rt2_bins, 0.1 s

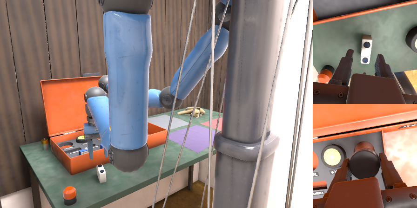R 645 -32 124, 37 -2 -93, -6 -100 0, 55. L 383 134 97, 0 0 -100, -44 -90 -1, 44. Base. Camera -341 534 492, 69 -68 -24, -70 -72 1

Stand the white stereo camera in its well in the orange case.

0 131 129 120 128 128 128 133 125 128 121 128 128 134 136 128 128 128
